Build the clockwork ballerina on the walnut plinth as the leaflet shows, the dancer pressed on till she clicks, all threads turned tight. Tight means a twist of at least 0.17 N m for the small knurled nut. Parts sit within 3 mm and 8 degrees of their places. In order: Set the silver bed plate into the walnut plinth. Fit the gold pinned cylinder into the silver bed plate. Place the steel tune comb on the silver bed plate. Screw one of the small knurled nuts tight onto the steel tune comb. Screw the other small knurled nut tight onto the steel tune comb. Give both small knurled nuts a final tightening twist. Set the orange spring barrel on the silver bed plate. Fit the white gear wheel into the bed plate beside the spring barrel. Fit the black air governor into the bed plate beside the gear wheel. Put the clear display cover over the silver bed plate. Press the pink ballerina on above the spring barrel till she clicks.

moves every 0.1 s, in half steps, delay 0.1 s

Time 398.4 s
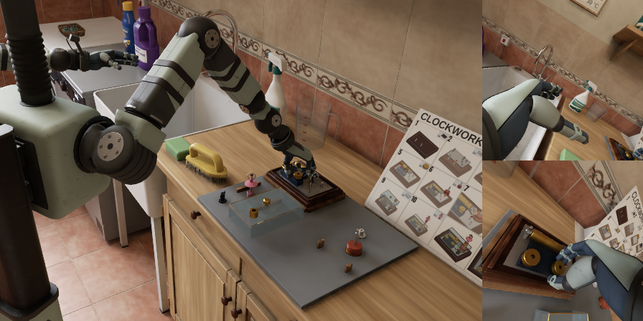C530 R545671526499600499597501523030t512518604i520561605m506561605r492534555e480569499 L415622606593515466466499406081t513510603i518411604m503411605r489410602e304601560

R503498497502396499500
R504500498502396499500
R504498498500396500500
R503498497500394500500
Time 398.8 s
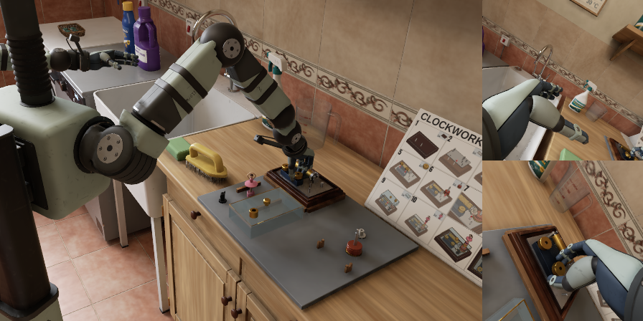C530 R545671526499600500555501584030t512518604i520561605m506561605r492534555e493568485 L415622606593516466466499406081t513510603i518411604m503411605r489410602e304601560

R503500497500394500500
R501502497500394500500
R501500497501396502500
R499500498501402502500
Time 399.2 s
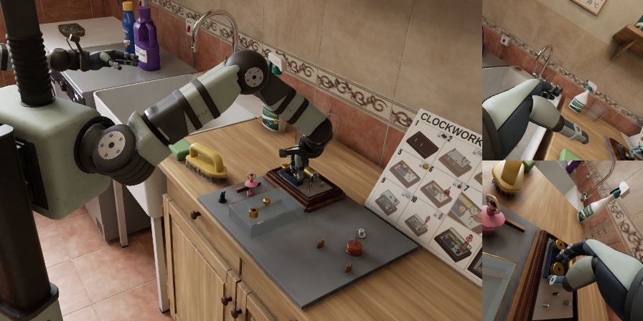C530 R545671526499600499480500598030t512518604i520561605m506561605r492534555e505580478 L415622606593516467466499406081t513510603i518411604m503411605r489410602e304601560

R500500494500424500500
R501498493499462498500
hold
hold
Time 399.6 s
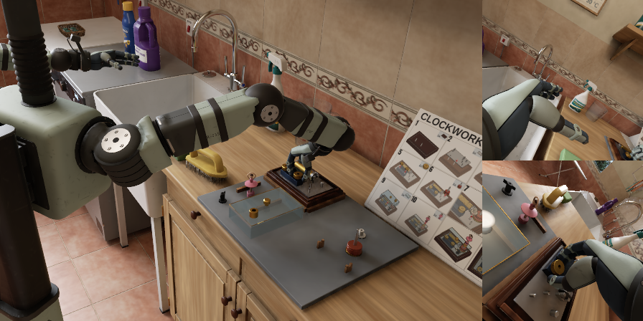C530 R546671526500600499440500580030t512518604i520561605m506561605r492534555e514596475 L416622606593516466466499406081t513510603i518411604m503411605r489410602e304601560

R495498498500500500500
R497500499
hold
hold
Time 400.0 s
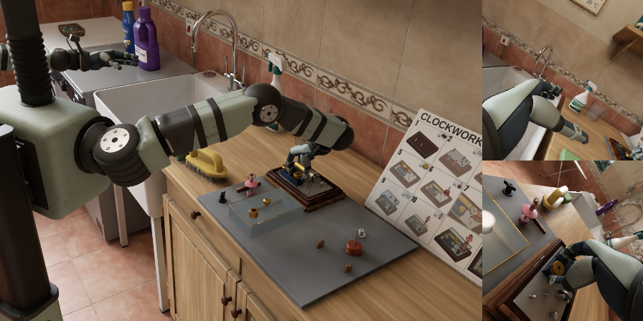C530 R545671526500600499439500580030t512518604i520561605m506561605r492534555e514596475 L415622606593516466466499406081t513510603i518411604m503411605r489410602e304601560

hold
Rt500503500i500497500m500497500
Rt500505500i500496500m500496500
Ri500496500m500496500
Rt500504500i500495500m500496500
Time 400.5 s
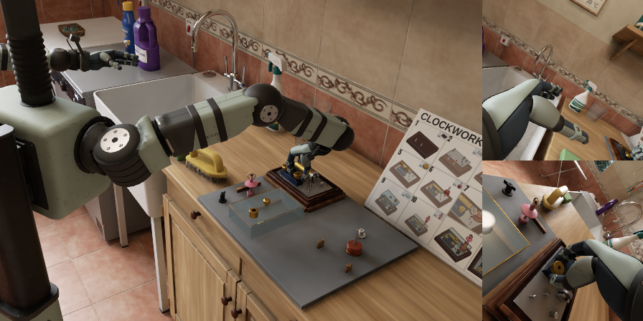C530 R545671526499600499440500580024t512521604i520558605m506558605r492534555e514596475 L415622606593516466466499406081t513510603i518411604m503411605r489410602e304601560

Rt500499500i500495500m500496500
Rt500499500i500498500m500496500
Rt500504499m500499499
Rt501510498i499497499m499498499r500500499
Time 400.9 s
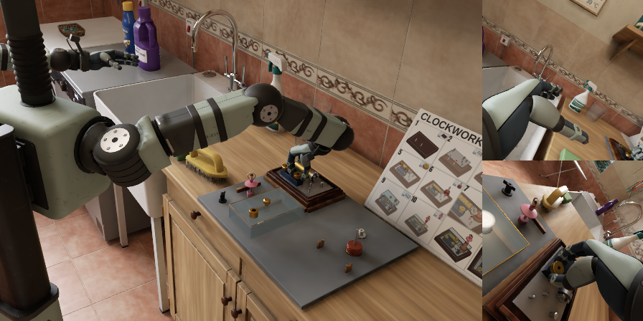C530 R545671526499600499440500580021t512521605i520555606m506555605r492534555e514596475 L415622606593516466466499406081t513510603i518411604m503411605r489410602e304601560

Rt502516496i499495498m499496498r500500497
Ri499494498m500495498
Ri499493498m500494498
Rm500493498r500500498
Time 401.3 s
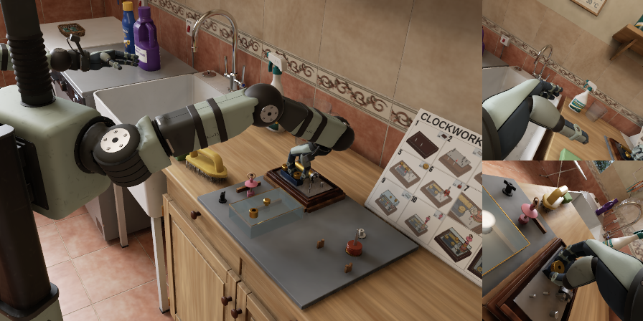C530 R546671526499600499440500580018t512524604i520555605m505555605r492534552e514596475 L416622606593516466466499406081t513510603i518411604m503411605r489410602e304601560

Rr500500498
Rm500494498r500500498
R496498500501518502500
R494498500501556502500r500500498
R496498500500588500500
R497496497500602500500
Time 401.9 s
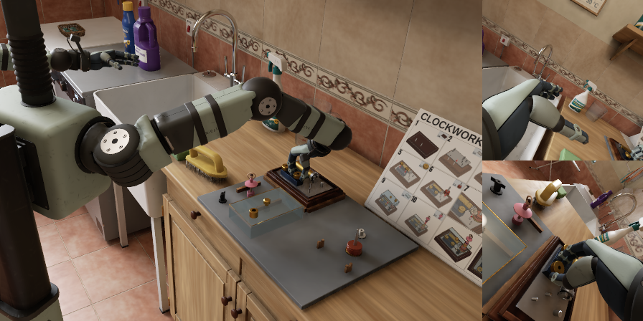C530 R545672526498600499455500589018t512523604i520554605m505554605r492534550e511590476 L416622606593516466466499406081t513510603i518411604m503411605r489410602e304601560

R497498497500604500500t502515496r500501498
R497498497499606498500
R497498497499606498500
R497498499500606500500
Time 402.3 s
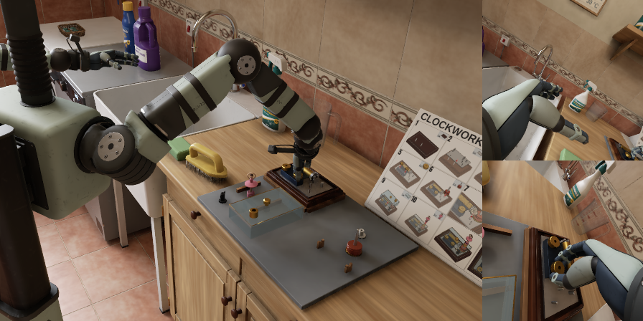C530 R545671526499600500528501596018t511524604i520554605m506555605r492535548e499573481 L415622606593516466466499406081t513510603i518411604m503411605r489410602e304601560

R497500499498604501500t504513496r500501500
R497500499498606501500
R497500499500606500500
R497500499499606498500
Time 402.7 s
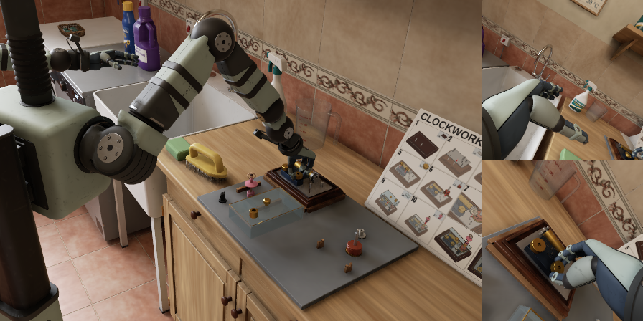C530 R545671526498600500587502550018t512524604i520555605m506555605r492536547e486568492 L415622606593516466466499406081t513510603i518411604m503411605r489410602e304601560

R497500499497606499500
R500500500500606500500
R500500500500606500500
R500498500500606500500
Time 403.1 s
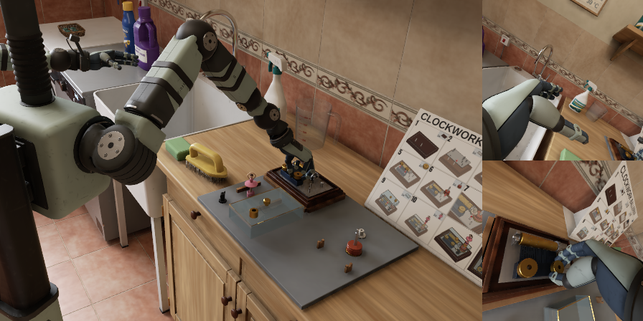C530 R545671526499600500597501475018t513524604i521555605m506555605r492536547e478573504 L415622606593515466466499406081t513510603i518411604m503411605r489410602e304601560

R500500500500606500500
R500500500500604500500
R500500500500588500500
R498500501500548500500
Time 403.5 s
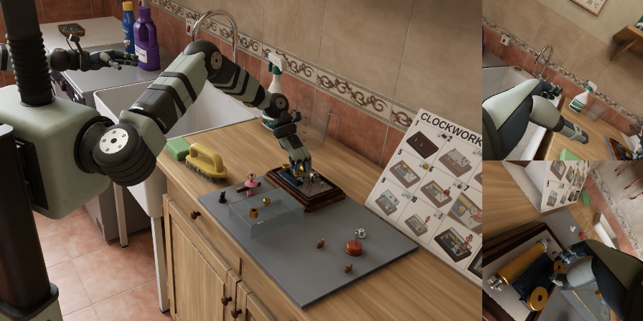C530 R545671526500600500552500414018t513524604i520555605m506555605r492536547e481587512 L415622606593515467466499406081t513510603i518411604m503411605r489410602e304601560

R498500501501516502500
hold
Rt501512497i498492498
Rt500507498i499495499m500496498
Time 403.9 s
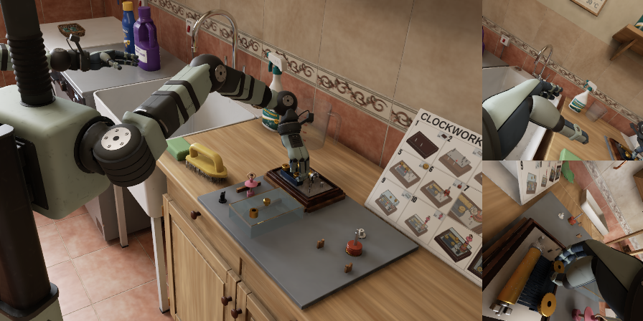C530 R545671526500600500531500405018t513525604i521555605m505555605r492536547e483594513 L415622606593515466466499406081t513510603i518411604m503411605r489410602e304601560

Rt500501500i500499500m500499500
Rt500499500i501500500m500501500
Ri500501500
Rt500499500m500501500
Rt500499500i499501500
Rt500496500i500503500m500503500
Ri500503499m500503499
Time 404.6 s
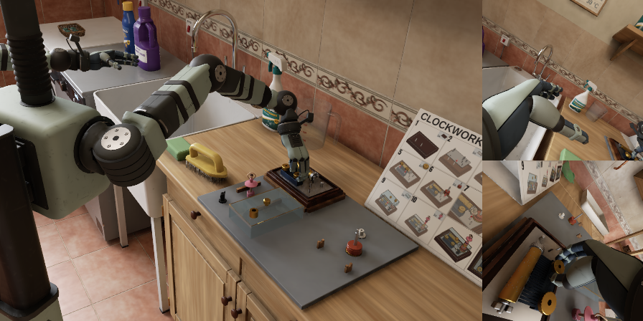C530 R545671526499600500532500405023t513523604i521559606m505558605r492536547e483594513 L415622606593515466466499406081t513510603i518411604m503411605r489410602e304601560

Ri500503499m500503499
Ri500501500m500501500
R500498496500484500500t500499500r500499504
R501498493500446500500t500499500i499499500
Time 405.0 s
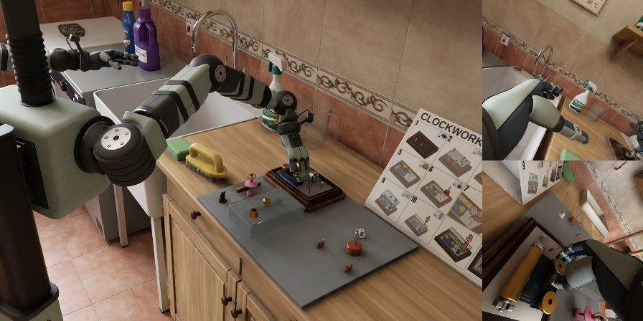C530 R545671527499600500533500406029t513520604i521561605m506561605r492536547e483594513 L415622606593515466466499406081t513510603i518411604m503411605r489410602e304601560

R499498492499412498500r500499505
R497498493502398499500t500499500r500499504e473420472
R498498496502396499500r500499504e479434470
R501498497502396499500
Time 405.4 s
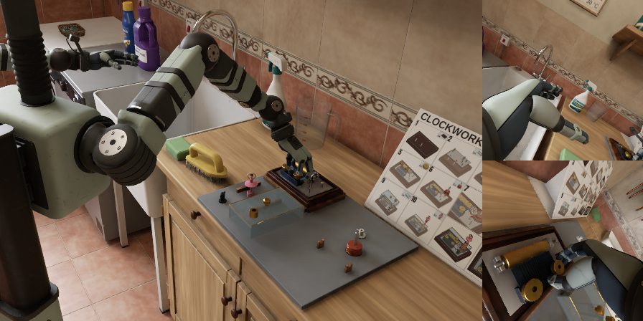C530 R545671526499600499583500444029t513519604i520560605m505561605r492534553e479580509 L415622606593515466466499406081t513510603i518411604m503411605r489410602e304601560

R501500497502396499500
R501500497502396499500
R501500497502396499500
R503498497502396499500
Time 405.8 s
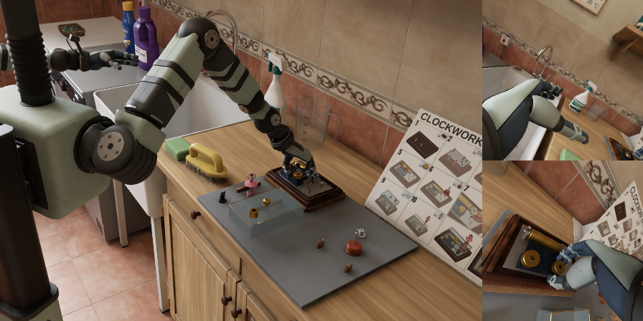C530 R545672526499600499598501517029t513519604i520560605m505561605r492534555e480570500 L415622606593515466466499406081t513510603i518411604m503411605r489410602e304601560

R503498497502396499500
R503498497500396500500
R503498497500396500500
R503500497502394499500
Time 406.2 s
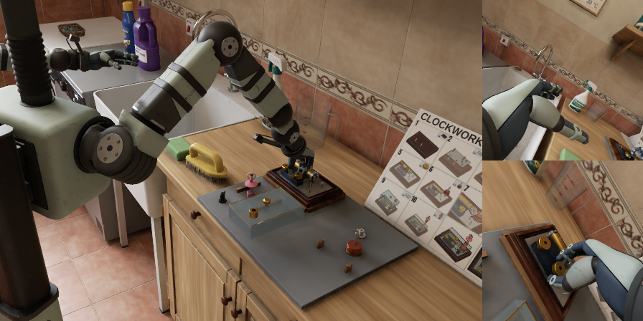C530 R545671526499600499559501581029t513519604i520560605m505561605r492534555e492568486 L415622606593515466466499406081t513510603i518411604m503411605r489410602e304601560

R503500497502394499500
R501500497500394500500
R501500497500398500500
R499500498500400500500
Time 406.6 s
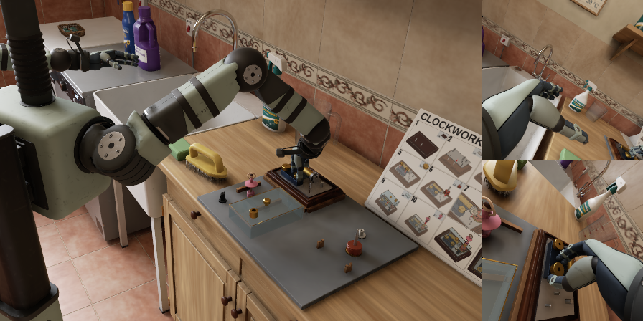C530 R545671526499600500486500599029t513519604i520560605m505561605r492534555e504579478 L415622606593516467466499406081t513510603i518411604m503411605r489410602e304601560

R500500496500412500500
R501500493500448500500
hold
hold
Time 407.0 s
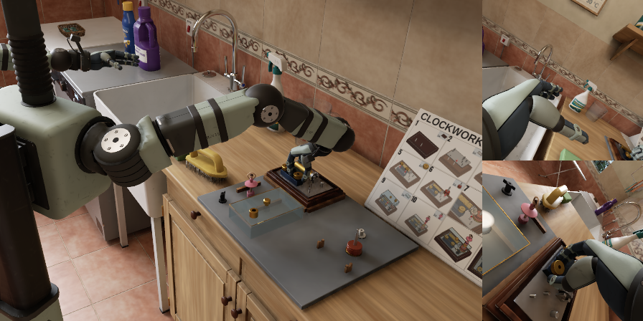C530 R546672526499600500439499579030t513518604i520560605m505561605r492534555e514597475 L416622606593516466466499406081t513510603i518411604m503411605r489410602e304601560

hold
hold
hold
hold
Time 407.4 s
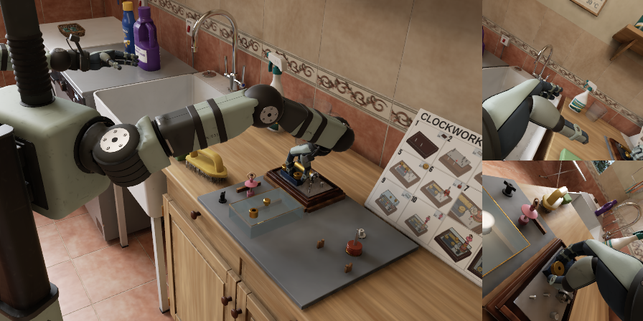C530 R545671526499600500439499580030t513518604i520560605m505561605r492534555e514597475 L415622606593516466466499406081t513510603i518411604m503411605r489410602e304601560

hold
Rt500501500i500499500m500498500
Rt500504500i500496500m500495500
hold
Rt500504500i500496500m500495500
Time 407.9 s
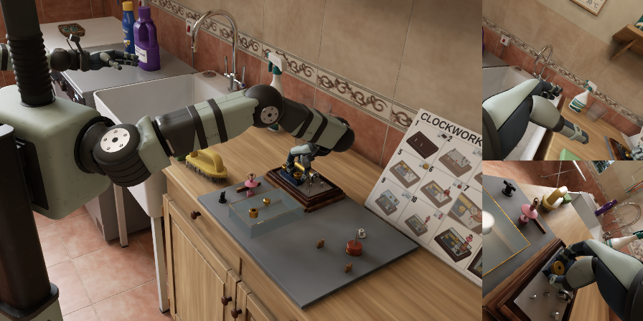C530 R545671526499600500440499580025t513520604i520558605m505558605r492534555e514597475 L416622606593516466466499406081t513510603i518411604m503411605r489410602e304601560

Rt500503500i500496500m500495500
Rt500499500i500496500m500499500
Ri500496500
Rt500504499i500499500m500497499
Rt501510498i499497499m500494498r500500498
Rt501511498
Ri499496499r500500497
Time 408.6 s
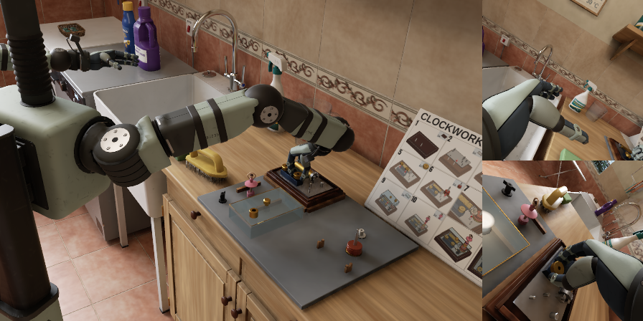C530 R545671526499600500440499580019t513523604i520554605m506555605r492534554e514597475 L415622606593516466466499406081t513510603i518411604m503411605r489410602e304601560

Ri500495499m499494498
Rt500509498m499493498r500500498
Rt500510498r500500498
R497498499500508500500i499495498r500500498
R496498500500542500500t500511497r500500498
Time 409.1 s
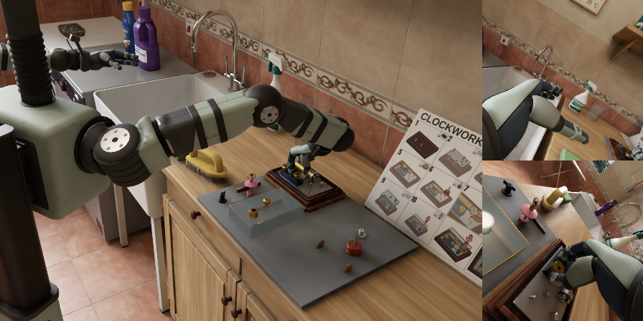C530 R545671526499600500440499580018t513523604i520554605m505554606r492534551e514597475 L416622606593516466466499406081t513510603i518411604m503411605r489410602e304601560

R496498500500576500500r500500498
R497496499499596498500t501513497r500501498
R499496498497602499500t502514496m500494497
R499498498500604500500t503514496i499495499m500493497
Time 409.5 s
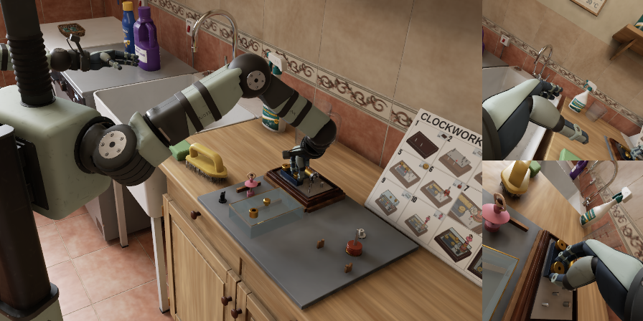C530 R545671526499600500492500600018t511523604i520553605m505554606r492534548e506582479 L416622606593516466466499406081t513510603i518411604m503411605r489410602e304601560

R499498498500606500500r500501499
R497498497499604498500
R497498499499604498500
R497498499500604500500
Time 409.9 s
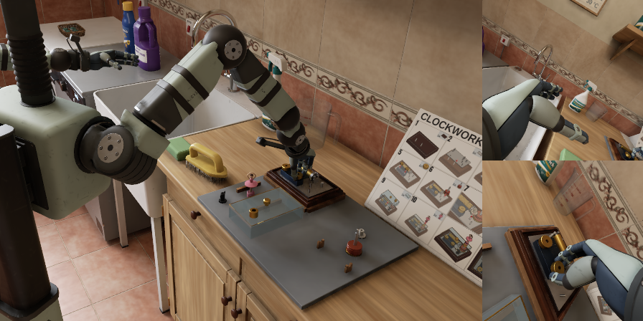C530 R545671526499600499564501577018t512524604i520554605m505555606r492535547e494569485 L416622606593516466466499406081t513510603i518411604m503411605r489410602e304601560

R497498499500604500500
R497500499500604500500
R497500499500606500500
R499500498500606500500
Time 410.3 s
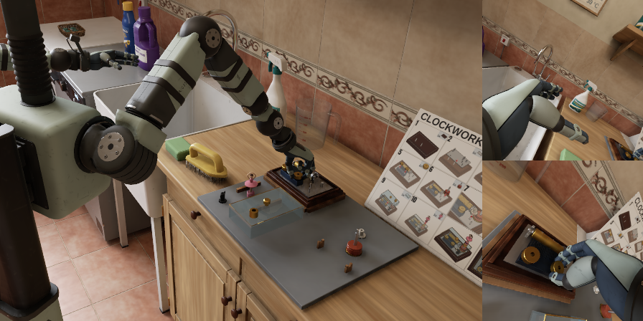C530 R545671526500600500599500512018t513524604i520555605m505554606r492536547e481569498 L415622606593515466466499406081t513510603i518411604m503411605r489410602e304601560

R500498500498606501500t501512497i499492498r499501499
R500498500500604500500
R499500498500604500500
R499500498500604500500
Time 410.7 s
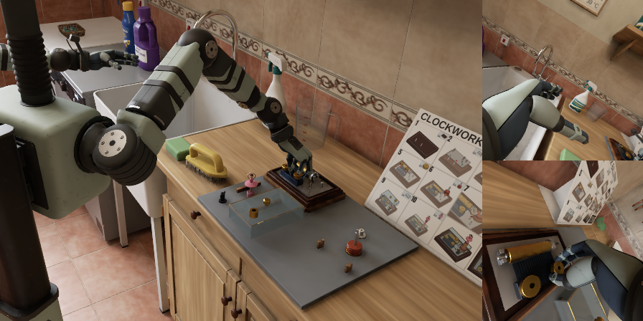C530 R545671526500600499579499439018t512524604i520554605m505554606r491536547e478578508 L415622606593515466466499406081t513510603i518411604m503411605r489410602e304601560

R498500501500600500500
R498500501500566500500
hold
R497498499501502502500
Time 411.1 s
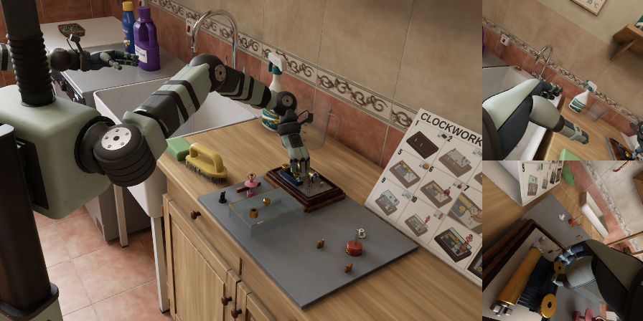C530 R546671526501600499531499405017t511524604i520553605m505555606r491536546e483594513 L416622606593516466466499406081t513510603i518411604m503411605r489410602e304601560

hold
Rt503510497i499495498m500493497
Rt501504499i499498499m500497499
Rt499500500i499500500m500501500
Rt499499500i500501500
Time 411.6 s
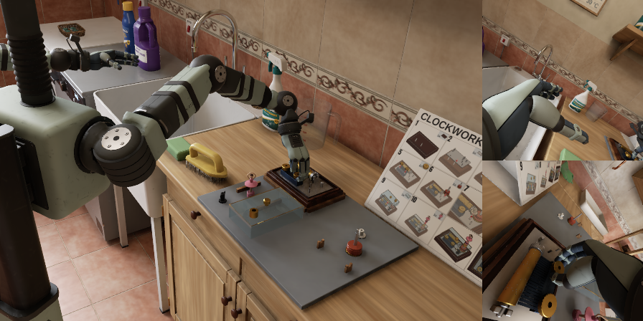C530 R545671526500600499531499405019t512524604i520555605m505555606r491536546e483595514 L415622606593515466466499406081t513510603i518411604m503411605r489410602e304601560

Rt500499500
R497500499t500498500m500500499
Rt500497500i500502500m500502500
Rt500495500i500505500m500505499r500499502
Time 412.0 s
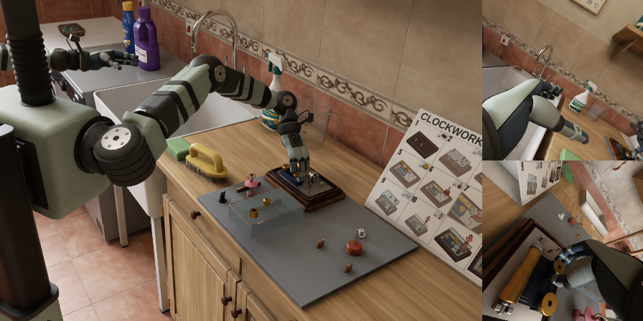C530 R545671526500600499532499405022t511522604i521557606m505558606r491536546e483594514 L415622606593516466466499406081t513510603i518411604m503411605r489410602e304601560

Rt501496500i499505499r501498505
Rm500502499r501498506
R500498496500496500500i499501500r500498506
R501498493500462500500t501500500i500499500m500499500r500499504
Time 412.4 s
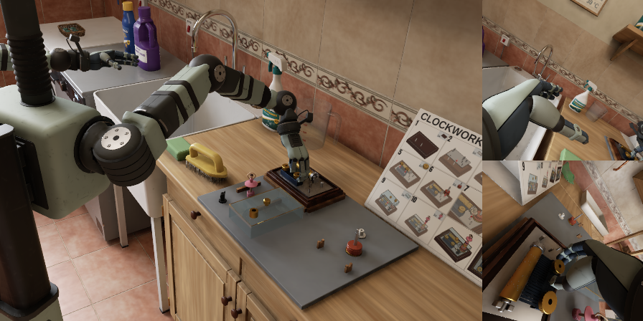C530 R545671527500600499532499405031t512518604i520562605m505562605r492534552e483594514 L415622606593515466466499406081t513510603i518411604m503411605r489410602e304601560

R501498493500422500500r500500503
R498498494500402500500i500499500e474420474
R496498495500396500500
R498498496502396499500
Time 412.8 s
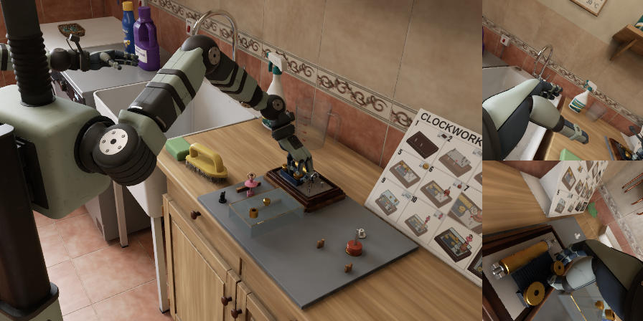C530 R545671526500600499578499438030t512518604i520561605m505561605r492534555e479582510 L415622606593515466466499406081t513510603i518411604m503411605r489410602e304601560

R501500497503396501500
R503500497501398502500
R503500497502398499500
R501498497502396499500
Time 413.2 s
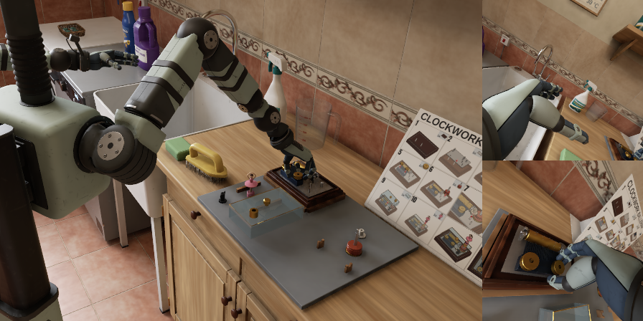C530 R545671526499600499600501509030t513518604i520561605m505561605r492534555e479570501 L415622606593515466466499406081t513510603i518411604m503411605r489410602e304601560

R501498497502396499500
R503498497502396499500
R504500498500394500500
R504500498500396500500
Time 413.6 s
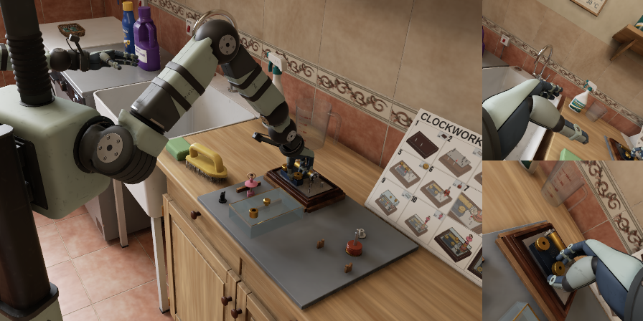C530 R545671526500600499565501576030t513518604i520561605m505561605r492534555e490568488 L415622606593515466466499406081t513510603i518411604m503411605r489410602e304601560

R503500497501396502500
R500498496501394502500
R500500496500394500500
R499500498500398500500
